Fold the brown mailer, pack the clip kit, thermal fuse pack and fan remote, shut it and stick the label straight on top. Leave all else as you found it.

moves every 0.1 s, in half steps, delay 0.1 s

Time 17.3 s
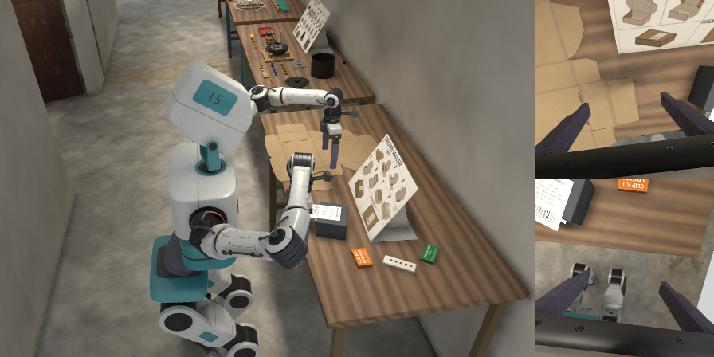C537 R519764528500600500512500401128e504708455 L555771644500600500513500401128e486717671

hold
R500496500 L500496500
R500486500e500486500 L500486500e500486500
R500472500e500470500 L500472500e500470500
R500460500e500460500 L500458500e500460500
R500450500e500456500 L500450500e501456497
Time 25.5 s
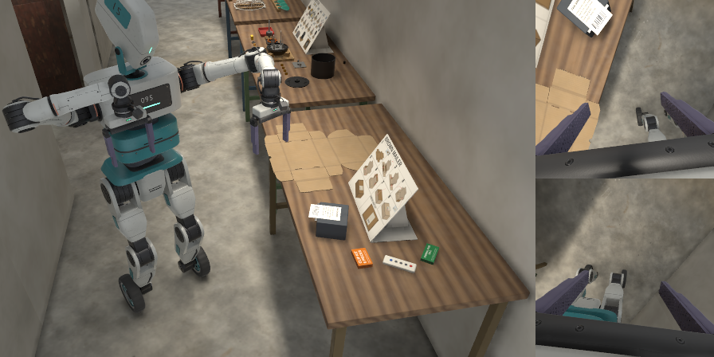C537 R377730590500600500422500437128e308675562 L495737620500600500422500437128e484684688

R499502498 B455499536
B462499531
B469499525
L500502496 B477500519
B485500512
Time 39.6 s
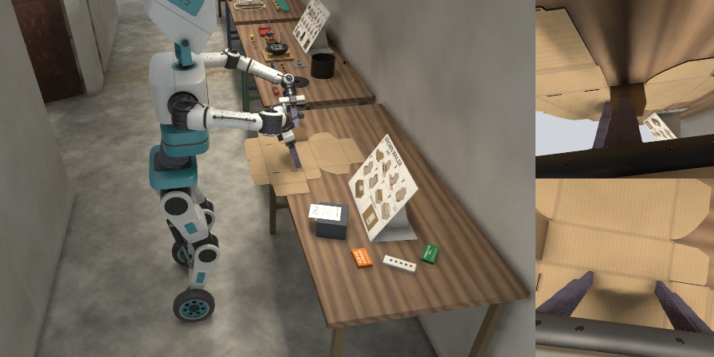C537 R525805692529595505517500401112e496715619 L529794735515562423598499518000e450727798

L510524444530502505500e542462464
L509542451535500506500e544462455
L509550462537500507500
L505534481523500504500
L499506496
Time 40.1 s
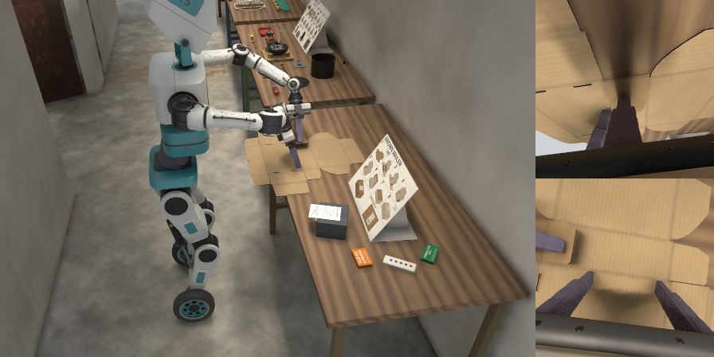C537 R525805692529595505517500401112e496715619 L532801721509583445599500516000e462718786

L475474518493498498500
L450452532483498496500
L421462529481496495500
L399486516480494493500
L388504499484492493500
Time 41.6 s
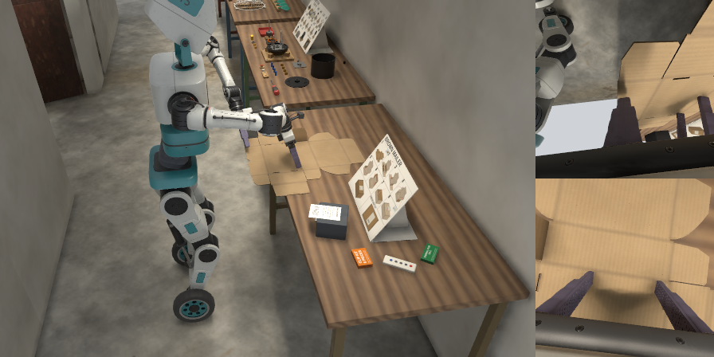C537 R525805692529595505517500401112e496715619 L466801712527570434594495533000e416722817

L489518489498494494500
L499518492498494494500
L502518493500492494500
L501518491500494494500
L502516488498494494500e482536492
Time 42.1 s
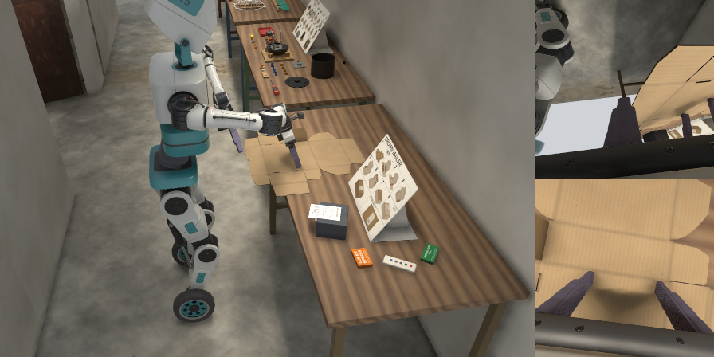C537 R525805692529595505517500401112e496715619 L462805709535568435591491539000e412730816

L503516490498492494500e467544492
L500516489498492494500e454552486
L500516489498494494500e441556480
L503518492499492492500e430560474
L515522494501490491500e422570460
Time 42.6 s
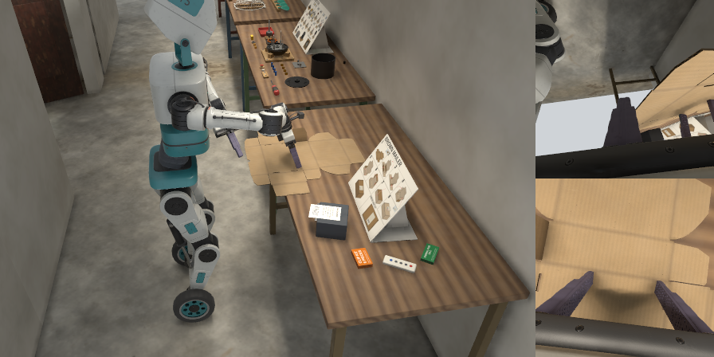C537 R525805692529595505517500401112e496715619 L462809706542564436588487545000e402742813

L523526493503488490500e418576444
L527528492502486488500e415576432
L527528492502484488500e417570421
L525526492501486491500e421560415
L518518497502490493500e448536439
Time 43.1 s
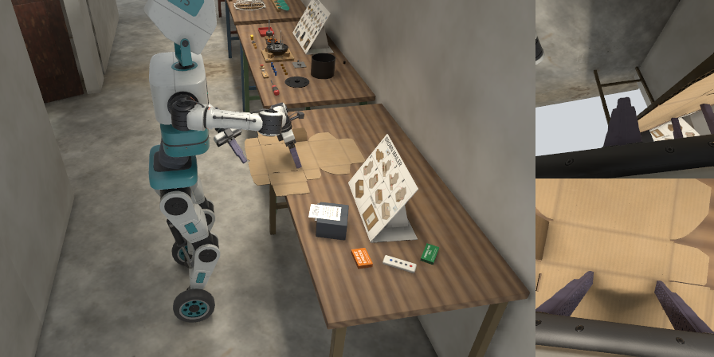C537 R525805692529595505517500401112e496715619 L467816703555560442581477554000e381762797

Le479514474
hold
L502500499
L502500499
L508486499500502504500e510500505
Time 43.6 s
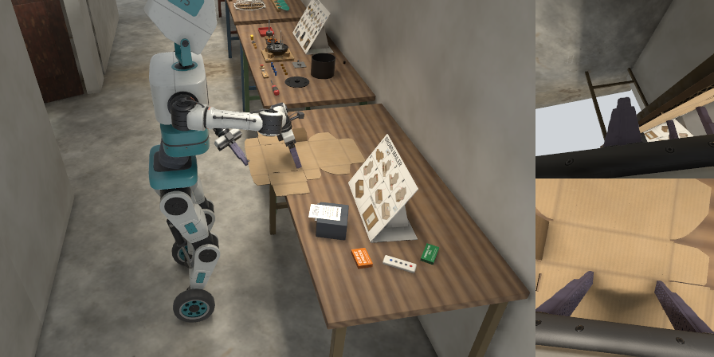C537 R525805692529595505517500401112e496715619 L470818703560559445578474557000e374766789

L515464500501506508500e524502508
L517450500504510509500e542500518
L515442500504514511500e558496527
L519440499503514512500e569494529
L524440501503514512500e577496521
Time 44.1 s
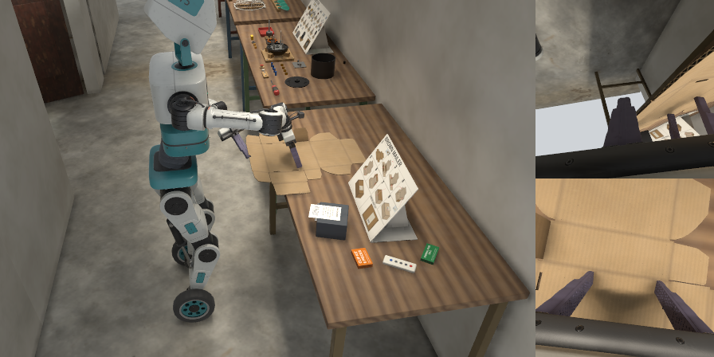C537 R526804692531595505517500401112e496715619 L472805703548566442585481549000e385765794

L535444501504512511500e582500513
L542450503506512510500e589500503
L551458504506512510500
L556466506508512510500
L561478508510512509500
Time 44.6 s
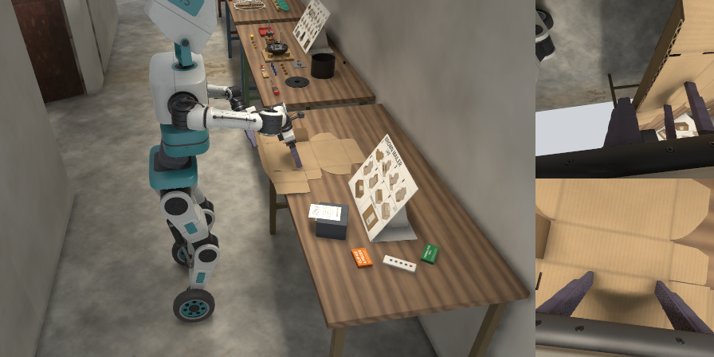C537 R526804692531595505517500401112e496715619 L482793705534573441592488538000e408765795

L563488507513512510500
L565498507513512510500
L563506507512512508500
L547508505508508503500
R490524497 L525502503502502499500
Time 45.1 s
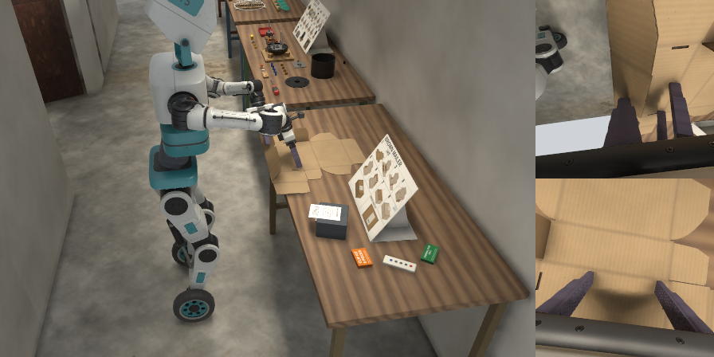C537 R526805692530595505516500401112e496715619 L495793706520582446596494527000e428762790

L484496504497500497500
L449492507493498492500
L429496515493498492500
L427496522491498493500
L438504539487500494500
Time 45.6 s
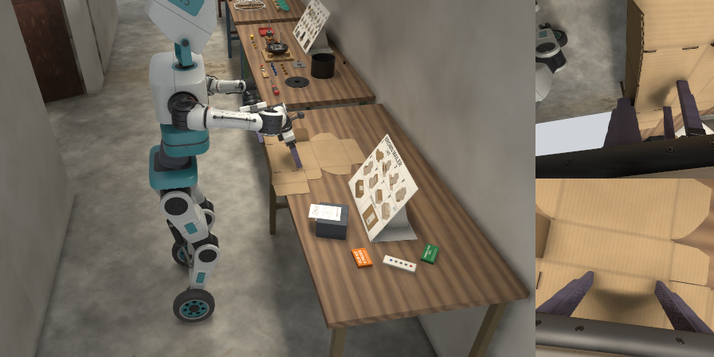C537 R526805692531595505516500401112e496715619 L482791709525577442595490528000e413761798

L449514561485502495500
L461522576483502496500e394426559
L470526581481502497500e411420546
L485532583481500497500
L500534582483500496500
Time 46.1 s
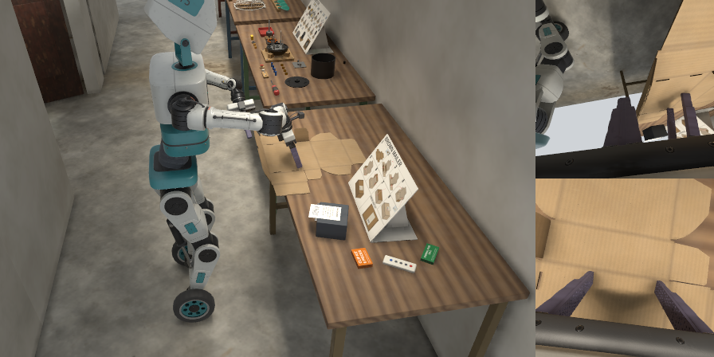C537 R526805692531595505516500401112e496715619 L472796727528567431595490529000e391745811

L503522557488502496500
L502508521
L501502502500500500500
hold
L502502499
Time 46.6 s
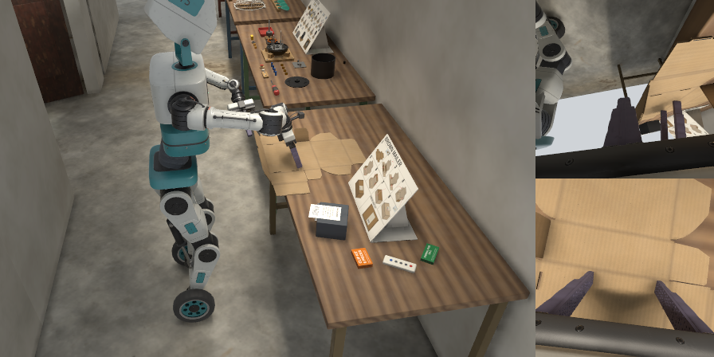C537 R526805692531595505516500401112e496715619 L472800737529561427595490529000e385740813

L521504505501504502500
L547508511501506504500
L563504512504506505500
L566500508505506507500
L564500498505508507500
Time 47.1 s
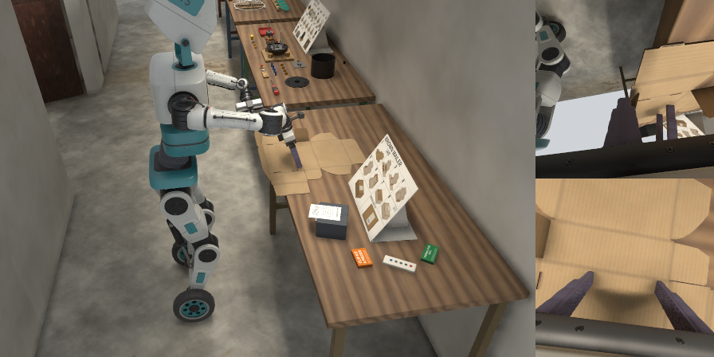C537 R526805692531595505516500401112e496715619 L482800739524563426597492525000e392747810

L564500488507508506500
L558498473507506506500
L551498461507506506500
L538500449507506506500
L527502442507506506500
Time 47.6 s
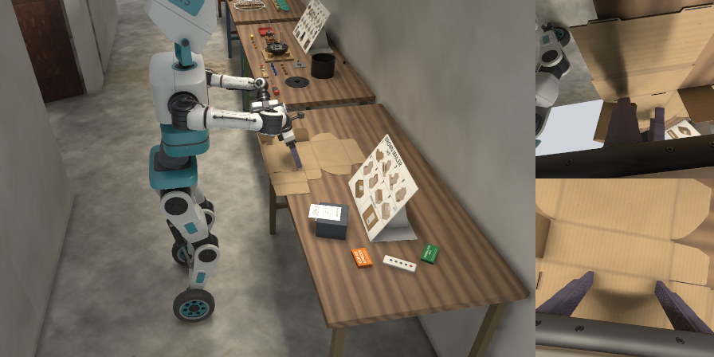C537 R526805692531595505516500401112e496715619 L497800732514568428599497517000e414756802

L508504439504504505500
L492506436
L475506441500500500500
L461506449
L470502469
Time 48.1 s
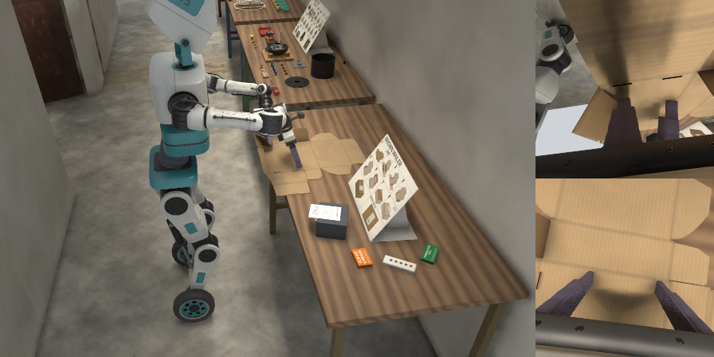C537 R526805692531595505516500401112e496715619 L494801715510571430599500514000e421760796

hold
L521488522
L552474550
L557454562510500503500
L548438561523500504510
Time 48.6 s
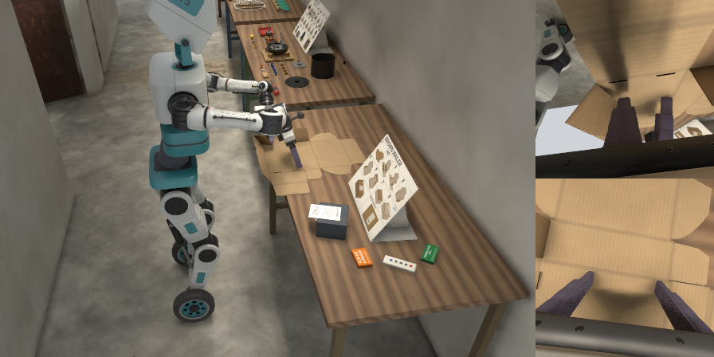C537 R526805692531595505516500401112e496715619 L499797720510571431599500514000e423758797

L545436555531500503507
L549442547532500505535
L547462531530500505500
L545482517529500503540
L545496506529500503540
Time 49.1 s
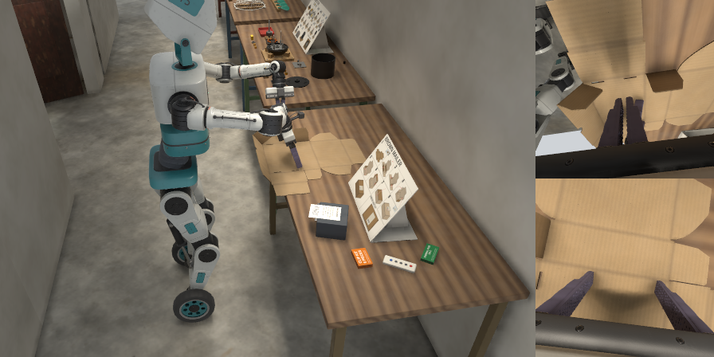C537 R526805692531595505516500401112e496715619 L512783732507588453599500514018e440745796

L548502501527500504540
L549502498527500504540
L549502500527500502540
L549502500527500502537
L547502499527500502500
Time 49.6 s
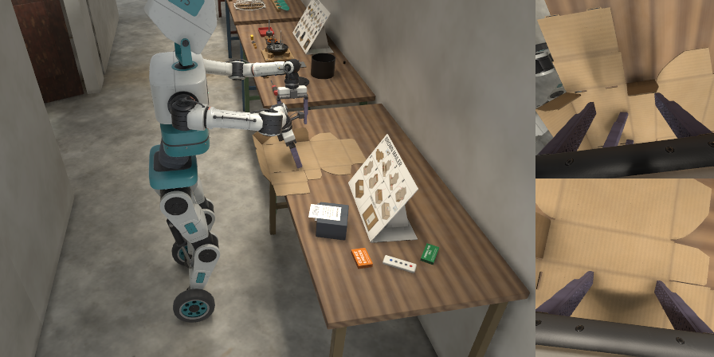C537 R526805692531595505516500401112e496715619 L524782733503597477599500514118e457737784

L532500498518500502500
L513502501
hold
hold
hold
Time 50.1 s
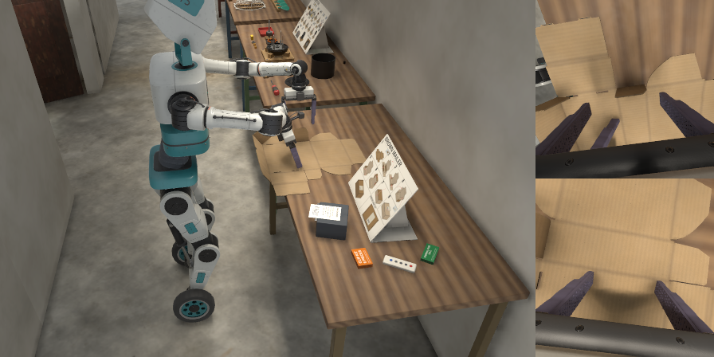C537 R526805692530595505516500401112e496715619 L530782733502599488599500514125e464732776

hold
R492524497 L500526500
R492526497 L497552499e490530497
R492528497 L497564499
L499562498
L498558501
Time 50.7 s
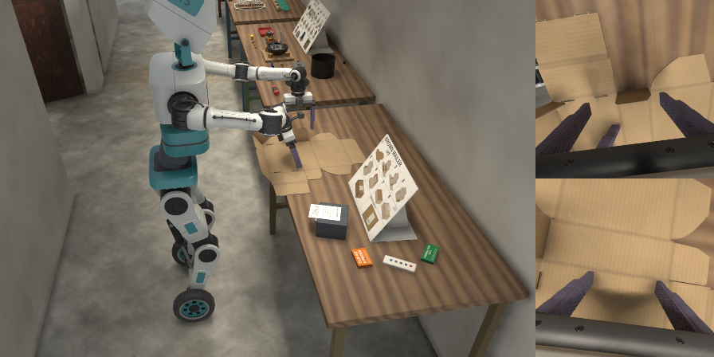C537 R526805692531595505516500401112e496715619 L529791732502599487599500514125e463736775

L494548500
L484510498501498502500
L473472496500498506500
L465454494499500513500
L457454493497502520500
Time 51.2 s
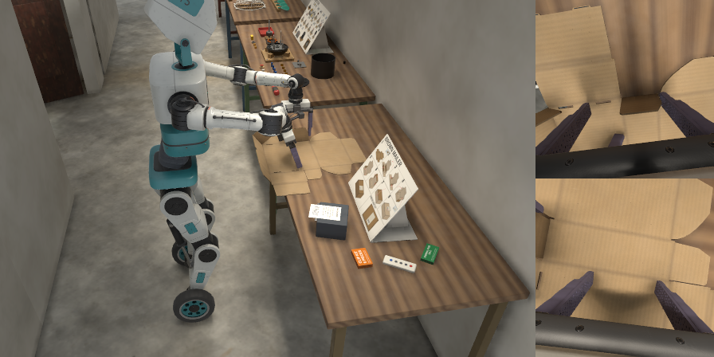C537 R526805692530595505517500401112e496715619 L525795732500599488599502515126e461739777

L452458493496502523500
L445464492496500523500e504476511
L439476492497500519500e498472527
L436486491499502513500e487474537
L432500490e482484537
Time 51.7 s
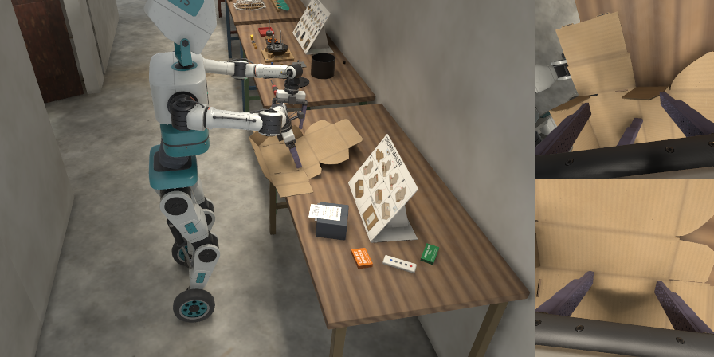C537 R526805692530595505518500402112e496715619 L514784730488598485598514515126e461733781

L432512492
L453520495
hold
hold
hold
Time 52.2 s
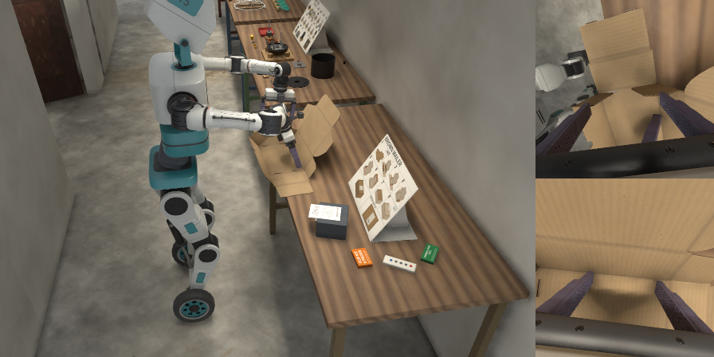C537 R526805692530595506518500402112e496715619 L503782728488598486598514514125e457731788

L480522493498490516500
L467526487497484519500
L461534489498488518500
R499528496 L463540493499496513492
L468548495500500506500
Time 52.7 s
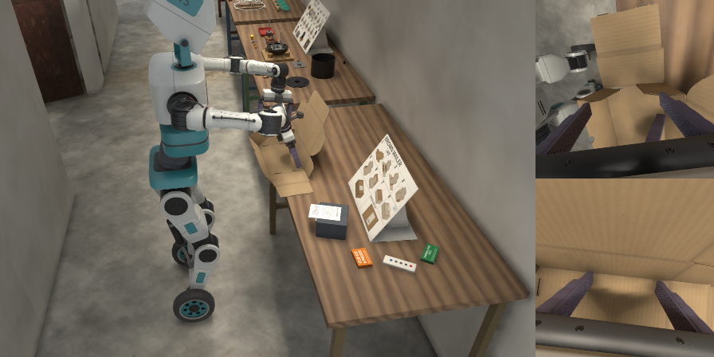C537 R525805692530595506519500402112e496715619 L498783726487598484596516522124e456732789

L478552500500500504481
L493546503
L504532505499500513484
L509534505499498513500
L504534505499500513485
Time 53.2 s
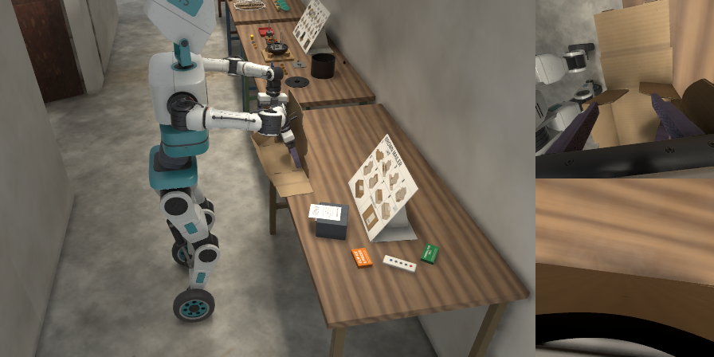C537 R525805692530595506521500402113e496715619 L496786726489598484596515522089e454734790

L511536506500500511500
L506536504501500508481
L513540506502498499500
L506540504503500497500
L506538498502500499500
